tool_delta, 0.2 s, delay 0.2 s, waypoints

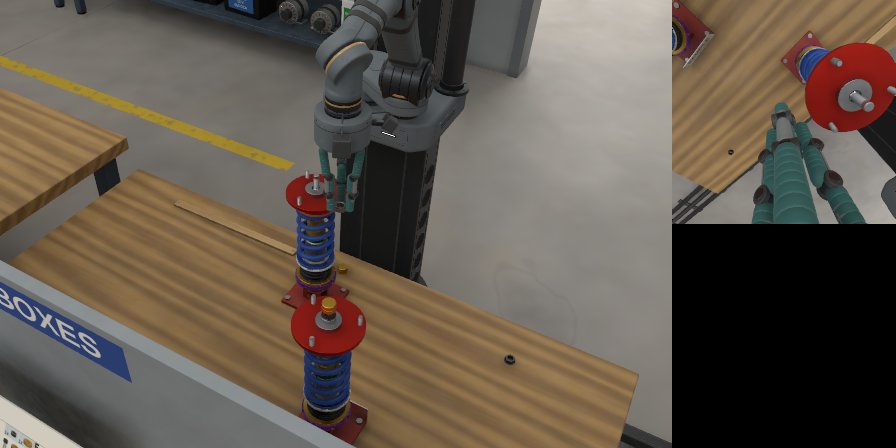R 27 805 1012, 1 100 -1, -85 1 53, 25. Base. Camera 1159, 2 65 76, 100 -2 0

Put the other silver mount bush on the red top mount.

R490546473499500500496 B500501500
